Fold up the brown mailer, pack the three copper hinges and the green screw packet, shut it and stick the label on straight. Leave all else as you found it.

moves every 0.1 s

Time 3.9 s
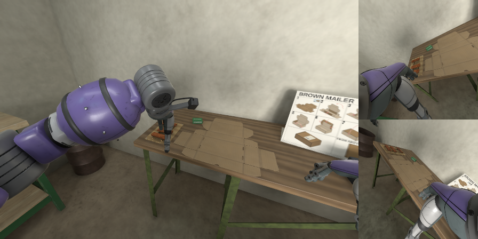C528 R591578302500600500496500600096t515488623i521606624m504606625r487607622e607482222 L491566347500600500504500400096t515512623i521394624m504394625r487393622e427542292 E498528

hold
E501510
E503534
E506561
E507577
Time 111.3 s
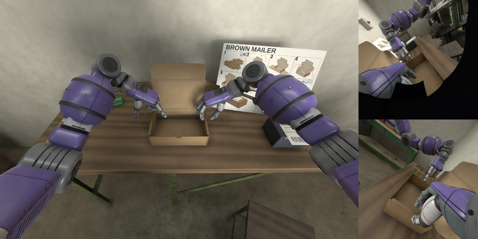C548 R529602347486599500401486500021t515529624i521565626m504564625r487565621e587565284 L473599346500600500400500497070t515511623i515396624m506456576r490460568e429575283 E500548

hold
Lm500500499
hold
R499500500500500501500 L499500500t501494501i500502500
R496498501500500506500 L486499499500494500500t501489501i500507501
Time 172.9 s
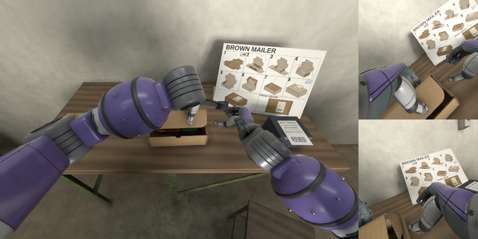C548 R541594340448564557565486574055t515512625i521582625m504582625r487582622e599587240 L511585336501600509485509401054t515490624i521421625m504421625r487425622e437564293 E500548

R506500514501485489500 Lt501494500r500501500
R506500514501484488500
R506501515501484488500
R505502515501484488500
R504502514501484488500 Lt500495500
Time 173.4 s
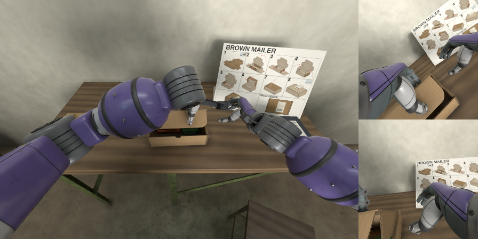C548 R544595347449574544537473589057t515511625i521583625m504583625r487583622e608575247 L511585336501600509485509401053t515490624i521421625m504421625r487426622e437564293 E500548

R503502514501485488500
R503503514501485489500
R502504514500485489500
R501504514501484488500 Li500501500
R500504513501484488500 Lt501496500
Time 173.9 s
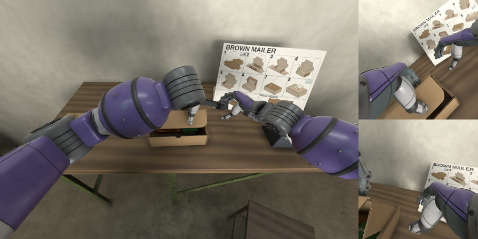C548 R545597354455584531504467594057t515511625i521583625m504583625r487583622e612565255 L511585336501600509485509401054t515490624i521421625m504421625r487426622e437564293 E500548

R500505513501484488500
R498506513501485488500
R497507513501485488500
R497507513501484488500e495482522
R497507512501484488500e493483522
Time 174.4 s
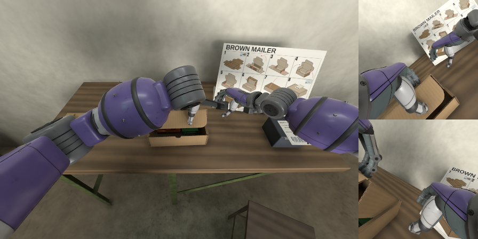C548 R545601361467592522470468590057t515511625i521583625m504583625r487583622e610556266 L511585336501600509485509401054t515490624i521421625m504421625r487426622e437564293 E500548

R496508512501485488500
R495509511501484488500 Lt500495500
R494508510501484488500
R494507509501484488500
R490508507501487490500
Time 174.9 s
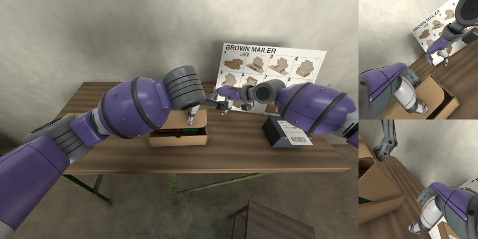C548 R542605366482597516441476577057t515511625i521583625m504583625r487583622e604552276 L511585336501600509485509401054t515490625i521421625m504421625r487426622e437564293 E500548

R485511506501490492500
R478513503500495496500
R470514499500498498500
R471512493
R480508487
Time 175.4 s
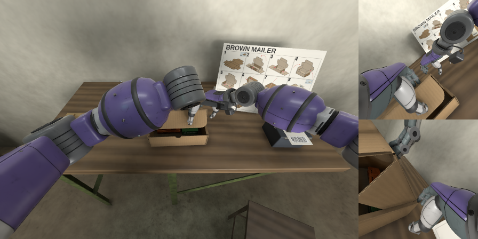C548 R530611365486598515434479573057t515511625i521583625m504583625r487583622e597555282 L512585336501600509485509401054t515490625i521421625m504421625r487426622e437564293 E500548

R490504488
R497502493
hold
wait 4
R500501501
hold
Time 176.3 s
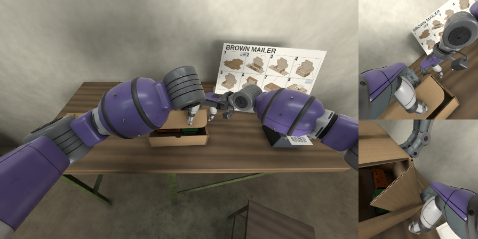C548 R528612362486598515434479573057t515511625i521583625m504583625r487583622e597556281 L511585336501600509485509401054t515490625i521421625m504421625r487426622e437564293 E500548

hold
hold
L496509505502499500500
L494517508504498499500
L494521511507498499500
L495521512510499499500t499491499i500503499m500501500
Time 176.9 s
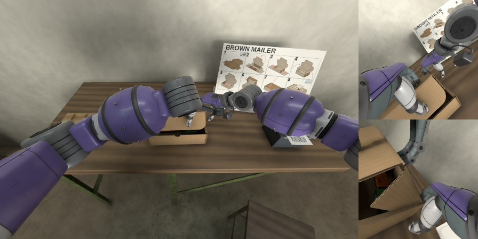C548 R528612362486598515435479573058t515511625i520585625m504583625r487583622e597556281 L510590338502599514487514402056t516492625i521421625m504421625r487426622e435567291 E500548

Ri501498500 L497518510511499499500t499488499
Ri501497500 L498517506510500499500i500503500
L498517500510500499500m500501500
L498517495510500499500t500493500
Ri501496500 L499514491504500500500t499496500i500501500e495507493
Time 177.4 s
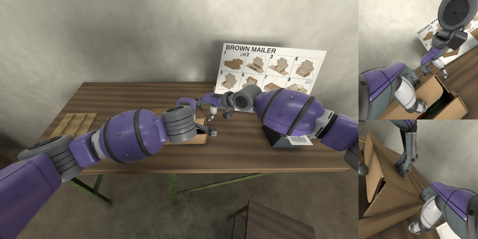C548 R528612362486598515435479573058t515511625i520584625m504583625r487583622e597556281 L510598340504595532488533406050t516487624i521422625m504422625r487426622e431573285 E500548

L499510489497500501500t499498500i500501500m500500501
Ri502496500 L500506486490500502500t499498500i500501500m500502500
L501506482486500502500
L501506484483500502500t500496500i500503500
Ri499502500 L500509488480500503500i500502500
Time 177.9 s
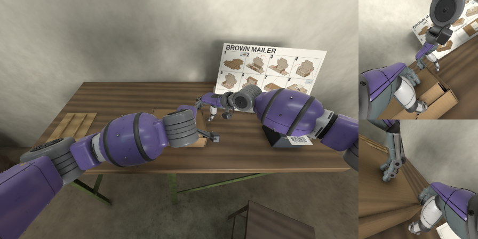C548 R528612362486598515434479573056t515511625i522580625m504583625r487583622e597556281 L510601332502598517488518402051t515486624i521421625m504419625r487426622e433574285 E500548

L500511492481500503500t500501500i500499500m500501500r500493500
L501513494484500502500i500498500
L501509497491500501500e504498503
hold
L500500500501500500500m501501500
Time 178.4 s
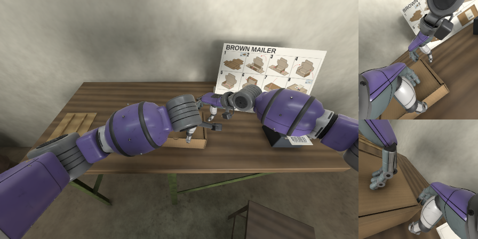C548 R528612362486598515434479573057t515511625i521582625m504583625r487583622e597556281 L510604329500600496488496401053t515487624i521419625m504419625r487419622e436572287 E500548

hold
hold
hold
hold
L500501501498500500500
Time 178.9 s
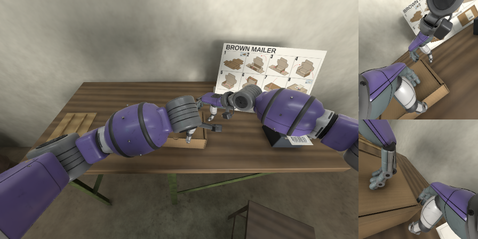C548 R528612362486598515434479573057t515511625i521582625m504583625r487583622e597556281 L510604329500600497488497401052t515487624i521419625m505420625r487419622e435572287 E500548

L500503501497500500500i500501501
L500503501
hold
hold
R517488492504504501500 L499493500i501499500
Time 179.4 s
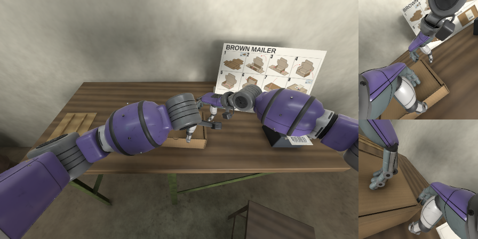C548 R529612362486598516435479573057t515511625i521582625m504583625r487583622e597556281 L510604329500600496488496401051t515487624i521421626m505420625r487419622e436572287 E500548

R534477482508508503500 L498484500499501501500t500497500i501503500m499502500r500503500
R541474473510510504500 L495483505500507500500t500491500i500506499m499508500r500509500
R536478468510510504500t500502500i500497500m500498500r500497500 L490491510500514500500t500494500i500506499m500510500r500505500
R534479465510510504500t500508500i500491500m500492500r500492500 L485495515500518500500t500496500i500506500m500505500r500505500
R534479463510510504500t500511500i500488500m500488500r500488500 L485496515500518500500t500496500m500503500r500504500
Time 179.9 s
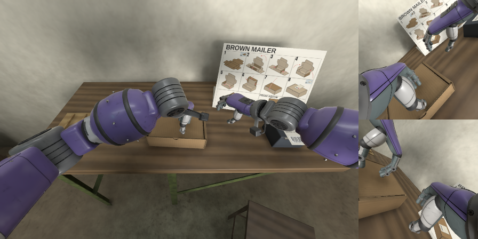C548 R548599347484592536451461578047t515515625i521577625m504577625r487578622e616553259 L505598334498600495468495405037t515480624i521428625m504429625r487427622e430568288 E500548

R536479460511511504500t500511500i500488500m500488500r500488500 L486496514500518499500i500503500
R534480461511510504500t500509500i500495500m500495500r500495500 L487496513500517499500t500496499i500502499m500502500
R531483466509509503500t500504500i500496500m500496500r500496500 L487496512501515499500t500499500i500501500m500501500
R527487471508508503500t500500499i500499500m500500501 L489497511501513500500
R526490474507508503500t500505498i500495499m500497499 L491499510500512500500
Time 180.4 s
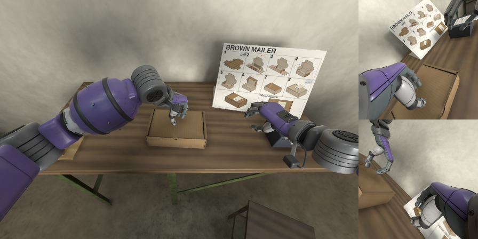C548 R565589330487583554467445577028t515525624i521567625m504569626r487568622e626540234 L499596340498600497443496418031t515477624i521430625m504430625r487429622e422564287 E500548

R526493475507507503500t500502500i500499500m500498500 L491498510500512500500
R526494475508507503500t500506499i500498499m500498499 L490497510500513499500
R530496473509508503500t501511498i500495499m500497500 L489497510500513499500
R538500471510510504500t500499500i500501500m500500501 L488497511500515500500
R544505469510510504500t500495501i500503501 L487497513501517500500
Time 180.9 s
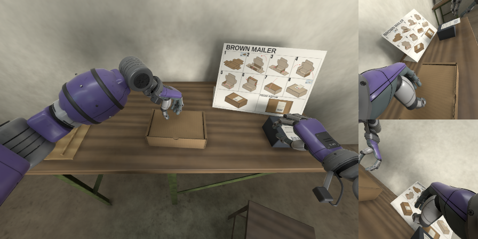C548 R582587316491573568482432571018t515532623i521564625m504566625r487567622e627515231 L493595346498600497424496435031t515477624i521430626m504430625r487429622e418560287 E500548

R546510470510510504500 L487496514501518499500
R546514471511511504500m500501500 L486496514500518500500
R546516472511512504500 L486496514500518500500
R542518477510511503500 L487496514501517500500
R534520487509508502500 L486496514501517500500
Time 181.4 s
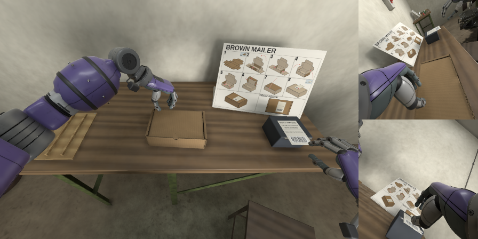C548 R604593303499558581498419558025t515527624i521567625m504567626r487567622e627517230 L486593353498600499407498463031t515477624i521430626m504430625r487429622e419557289 E500548

R524524500508506501500 L487497512501516499500
R514530516507504501500 L493498507
R506530523506502500500 L498500502500503500500
R502518515
R501507505
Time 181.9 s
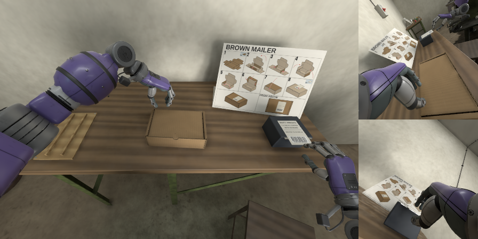C548 R610605309502550587501413550025t515527624i521567625m504567626r487567622e627537228 L483592356499600499403499474031t515477624i521430626m504430625r487429622e421555291 E500548

hold
hold
hold
R501500508500499500500
R501500517500498500500
R501501521
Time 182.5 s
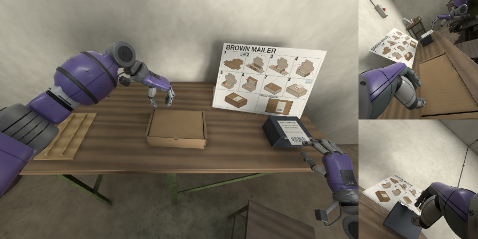C548 R610605313501550587501413550025t515527624i521567625m504567626r487567622e627538229 L483592356499600499404498474031t515477624i521430626m504430625r487429622e421555291 E500548

R501500521500498500500
R501500516
R501500510
R500500505
hold
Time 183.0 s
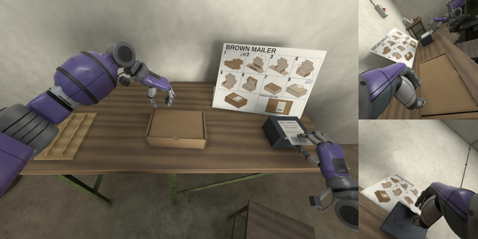C548 R610605320500550587500413550025t515527624i521567625m504567626r487567622e626541230 L483592356499600499404498474031t515477624i521430626m504430625r487429622e421555291 E500548

hold
Rt500502500i500498500m500496499r500497500
Rt500504500i500495500m500494499r500495500
Rr500495500
Rt500504500i500495500m500496500r500495500
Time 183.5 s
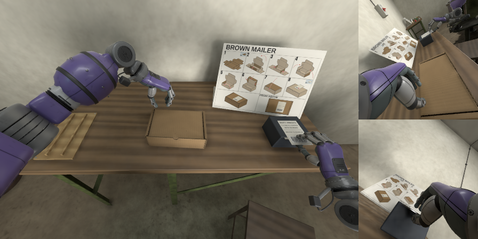C548 R610605320500550587500413550016t515530624i521562625m504561625r487562622e626541230 L483592356499600499404498474031t515477624i521430626m504430625r487429622e421555291 E500548

Rt500503500i500495500m500496500r500495500
Rt500503500i500495500m500496500r500495500
Rt500503500i500495500m500496500r500495500
Rt500503500i500495500m500496500r500495500
Rt500504500i500495500m500496500r500495500
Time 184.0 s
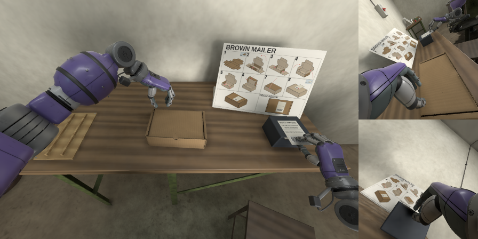C548 R610605320500550587500413550005t516535624i521554626m504555625r487554622e626541230 L483592356499600499404498474031t515477624i521430626m504430625r487429622e421555291 E500548

Ri500495499m500496500r500496500
Rt499504500i500499499m500496500
Rt500503499i500497499m500500499r500496500
Rt501509497i499494498m500499499
Rt501513495i499491497m501497498r501497499
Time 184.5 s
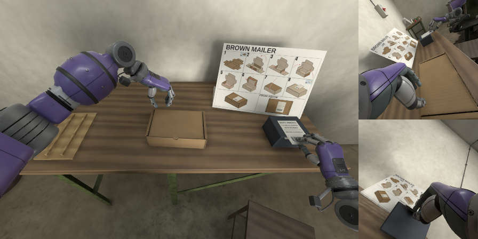C548 R610605320500550587500413550000t515538624i521552625m504553625r487551623e627541230 L483592356499600499404498474031t515477624i521430626m504430625r487429622e421555291 E500548

Rr501496498
Rt501512496i499491497m500496498
R500500500
R500494497m500497499
R500487494
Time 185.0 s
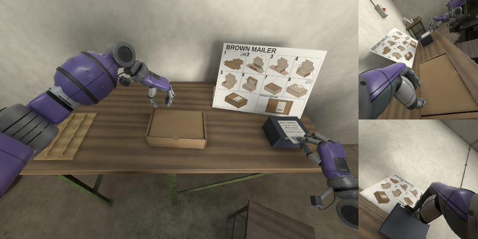C548 R610603319500550587500413550000t515539623i521551625m504552624r487550622e627540229 L483592355499600499404498474031t515477624i521430626m504430625r487429622e421555291 E500548

R500481491
R500477491
R500472493
R500467493
R500462492
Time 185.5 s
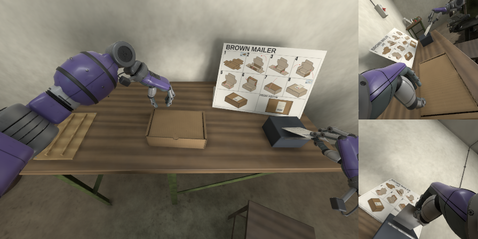C548 R610589315500550586500414550000t515540623i521551625m504552625r488547621e628525229 L483592356499600499404498474031t515477624i521430626m504430625r487429622e421555291 E500548

R500464492
R500477496
hold
hold
hold
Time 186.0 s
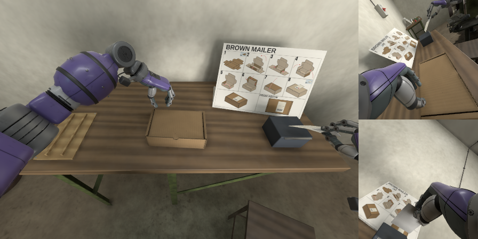C548 R610581314500550587500413550000t515540623i521551625m504552625r488547621e626514229 L483592356499600499404498474031t515477624i521430626m504430625r487429622e421555291 E500548

R480499505
R460498510
R451498512500501499500
R451498512
R450499512500501500500
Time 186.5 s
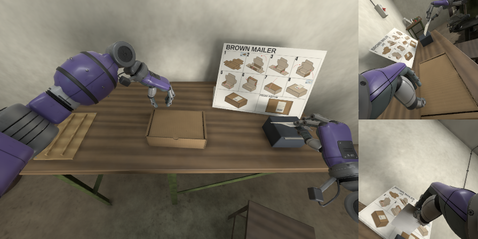C548 R589580319501550587500413550000t515540623i521551625m504552625r488547621e627523230 L483592356499600499404498474031t515477624i521430626m504430625r487429622e421555291 E500548

R451499512500501500500
R450499512
R450499513500501499500
R451500512e486557513
R451500512
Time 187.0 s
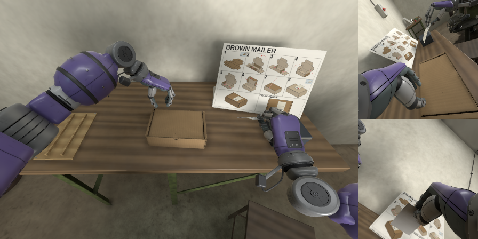C548 R563580325504550586500413550000t515540623i521551625m504552625r488547621e624550233 L483592356498600499404498474031t515477624i521430626m504430625r487429622e421555291 E500548

R450500512501501500500
R451501512t502510497i500491497m500496499
R452502512500501499500e464548524
R450502513e459543527
R450503513t502512496m500496498e456538526
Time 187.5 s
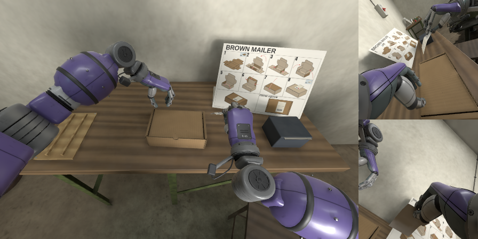C548 R537580332506550587501413550000t516539624i522550626m504551625r488547621e606578245 L483592356498600499404498474031t515477624i521430626m504430625r487429622e421555291 E500548

R450503512500501500500e453534524
R450503512e451529524
R451503512500501500500e451523522
R451504512e450519520
R454503511500501499500e453513518
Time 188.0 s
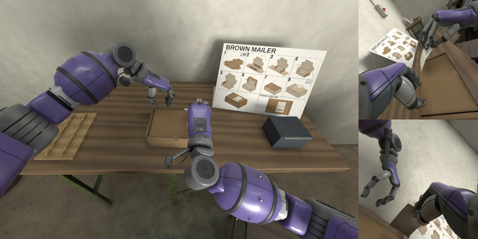C548 R511582338508550586501413550000t516540624i522550626m504551625r488547621e580593257 L483592356498600499404498474031t515477624i521430626m504430625r487429622e421555291 E500548

R462503509e462508514
R475503506
R489507503
R497512501 L503500500
R500514499 L515501498
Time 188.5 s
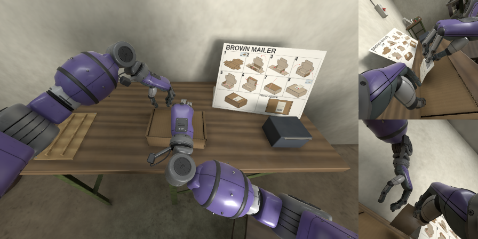C548 R502586340509549586501413550000t516540624i522550626m504551625r488547621e568595261 L484592356499600499404498474031t515477624i521430626m504430625r487429622e422555291 E500548

R500512498 L529502496500501500500
R500511495 L536504495e517500507
R501511492 L534505496
R500513491 L531508496
R499513492 L529511495
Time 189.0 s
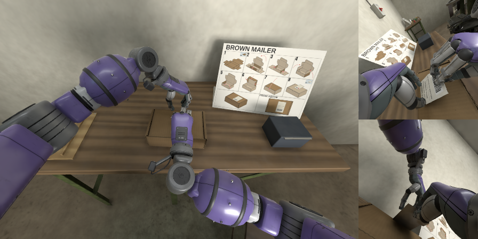C548 R502592337508549587501413550000t516540624i522550626m504551625r488547621e569597257 L501595353498600499403498475031t515477624i521430626m504430625r487430622e430556295 E500548

R500508495 L517509497
R500503498
hold
hold
L500500500
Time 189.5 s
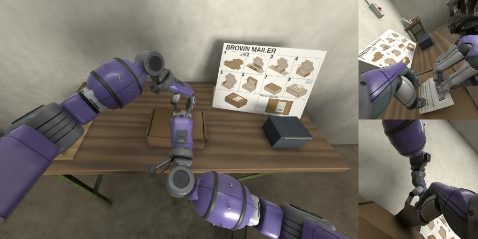C548 R502594336508550586501413550000t516540624i522550626m504551625r488547621e569597256 L504597353499600499403498475031t515477624i521430626m504430625r487430622e433557295 E500548

R500499500500500501500
R502497501500500503500
R505496501500500505500e505497502
R504499501
R502504500499500501500
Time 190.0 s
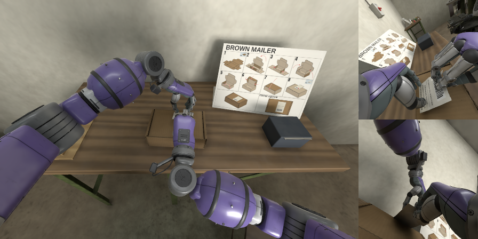C548 R503593336506550586505413550000t516540624i522550626m504551625r488547621e570597256 L504597353499600499403498475031t515477624i521430626m504430625r487429622e433557295 E500548

R500509498497500500500
R500511496494500500500
R500510496492500501500 L500503497
R500508498491500501500 L500507495
R500507499492500500500 L500511495
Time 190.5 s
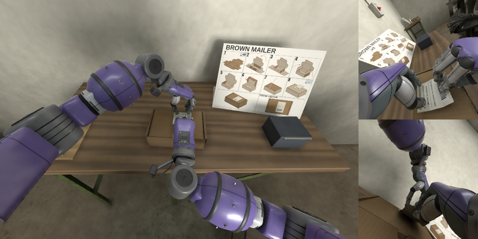C548 R503598335505560580506420560000t516540624i522550626m504551625r488547621e570598255 L504599352498600499403498475031t515477624i521430626m504430625r487429622e432558294 E500548

R500506499493500500500 L500512497
L500512499
R499501500498500500500 L500512500
R499500500 L501511500
Rt501509497i498493497 L500509500
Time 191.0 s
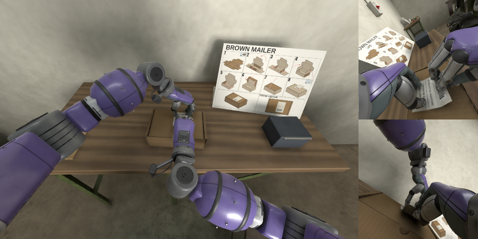C548 R503600334506565576506424564000t516540624i522550626m504551625r488547621e569598255 L505604351499600499403499475031t515477624i521432625m504431625r487430622e433561293 E500548

Rt501503499i499498499m500499499 L499507500500500501500
R500500500t500499500i500501500m500501500r500501500 Lt500499500
Ri501501500m500502500r500502500 Li499498500m500499501
Rt500498500i501502500m500502500r500503500
Rt500498500i501503500m500503500r500503500 Li499497500
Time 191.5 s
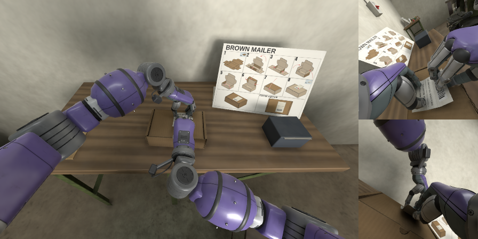C548 R503600334505564576506424564000t515537624i522552625m504553625r488549620e569598255 L505604351499600500403499475031t515477624i521431625m504431625r487430622e433561293 E500548

Rt500494500i500507500m500507500r500507500 Lt501499500
Rt500488500i500513500m500511500r500513501 Li500498501
Rt500487500i499511500r500512501
Rt500490499i499506500r500509501 Li501498501m500498501
Rt499493499
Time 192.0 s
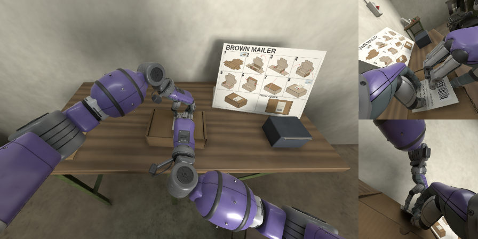C548 R503600335506564576506423564026t516524624i521565625m504565625r488564622e569598255 L505604351499600500403499475031t515477624i521431625m504431625r487430622e433561293 E500548

Rt499496500 L498507499500500501500t500499500
hold
R500499499t499499500
Rt499501500 Lm500497502
Rt500504500
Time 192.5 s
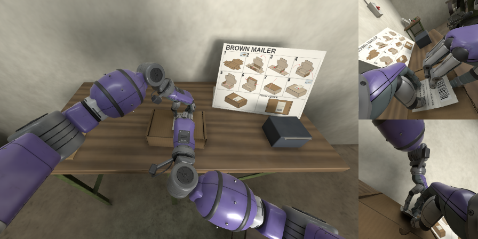C548 R503600335505564576506423564028t515522624i521565625m504565625r488565622e569598255 L505604351499600500403499475030t515476624i521430625m504430625r487430622e432561293 E500548

Rt500507501
hold
R500500500t500504500 Lt500501500
R500500495
R499500488 L499506499
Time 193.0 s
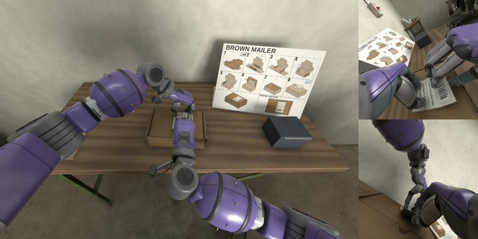C548 R503600333505564576506424564021t515529624i521565625m504565625r488565622e570598254 L505604351499600501403500475031t515476624i521430625m504431625r487430622e432561293 E500548

R499499480e502503491 L499498499
R501497475t500497500i500503500m500503500r500504500e505503489 L499491497
R516490480496497500500t500491500i500509500m500509500r500509500e522496492 L499491483i500500499
R529485488493494499500t500486500i500514500m500514500r500511500e537488495 L498495470i500501500m500501499
R523488494495495499500t500483500i500517500m500516500r500513500e529488498 L498500476i500501500m500502499
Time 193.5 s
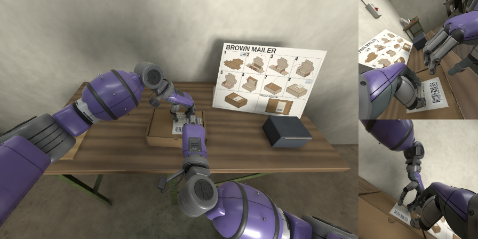C548 R510595323502569573502427569043t515518624i521576626m503576625r488575622e578597250 L504601343498600500403498475033t515477624i521429626m504429626r487430622e427561291 E500548

R509495498t500487500m501512500r500513500 Li500501500m500502499
R501500501499500500500 L500501499
L500501500
R500500500
hold
hold
